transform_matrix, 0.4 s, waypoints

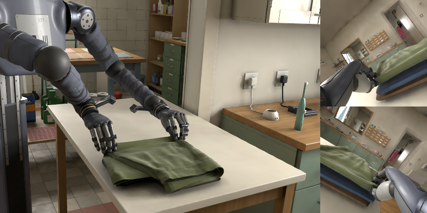R 411 63 52, 50 -7 -86, 79 -38 49, 2, tips 16 41 123, 21 58 126, 4 57 125, -13 51 122, -27 54 109. L 514 283 51, 61 -31 -73, -69 25 -68, 0, tips 15 -43 124, 23 -56 127, 4 -59 124, -13 -51 122, -27 -52 110. Base. Camera 1147 -693 502, -57 78 -28, 80 60 5
right matrix: 0.360 0.788 0.499 0.411 0.924 -0.376 -0.074 0.063 0.129 0.488 -0.863 0.052; gripper: 0.002; thumb: 0.016 0.041 0.123; index: 0.021 0.058 0.126; middle: 0.004 0.057 0.125; ring: -0.013 0.051 0.122; little: -0.027 0.054 0.109
left matrix: -0.391 -0.686 0.614 0.514 -0.918 0.246 -0.310 0.283 0.062 -0.685 -0.726 0.051; gripper: 0.000; thumb: 0.015 -0.043 0.124; index: 0.023 -0.056 0.127; middle: 0.004 -0.059 0.124; ring: -0.013 -0.051 0.122; little: -0.027 -0.052 0.110
base: 0.000 0.000 0.000

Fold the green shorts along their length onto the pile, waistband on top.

right matrix: 0.372 0.800 0.472 0.399 0.920 -0.383 -0.076 0.067 0.120 0.462 -0.879 0.048; gripper: 0.000; thumb: 0.017 0.055 0.118; index: 0.021 0.048 0.122; middle: 0.004 0.053 0.123
left matrix: -0.387 -0.679 0.623 0.504 -0.920 0.238 -0.312 0.288 0.063 -0.694 -0.717 0.049; thumb: 0.017 -0.059 0.117; index: 0.020 -0.041 0.122
base: 0.000 0.000 0.001
